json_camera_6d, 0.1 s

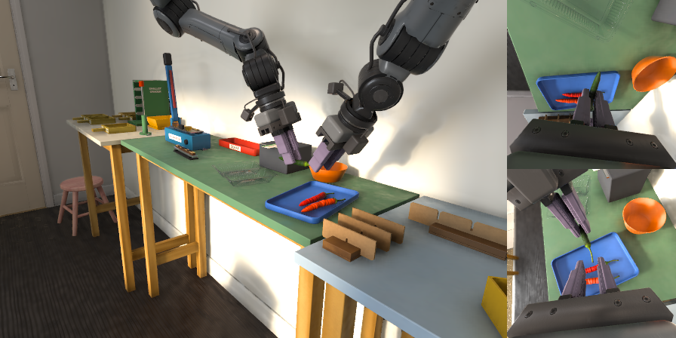R 147 -13 704, -33 63 71, 83 -15 53, 24. L 91 -27 769, 36 92 14, 75 -38 54, 12. Base. Camera 276, 1 -96 -28
{"right": {"position": [0.147, -0.013, 0.704], "rotation": [-0.441, -0.763, 0.473, 0.835, -0.155, 0.529], "gripper": 0.024}, "left": {"position": [0.091, -0.027, 0.769], "rotation": [-0.551, 0.092, 0.829, 0.752, -0.376, 0.541], "gripper": 0.012}, "base": [0.000, 0.000, 0.000]}

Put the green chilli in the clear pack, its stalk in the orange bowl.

{"right": {"position": [0.147, -0.013, 0.704], "rotation": [-0.441, -0.763, 0.473, 0.834, -0.155, 0.529], "gripper": 0.024}, "left": {"position": [0.092, -0.027, 0.769], "rotation": [-0.553, 0.094, 0.828, 0.750, -0.376, 0.544], "gripper": 0.010}, "base": [0.000, 0.000, 0.000]}
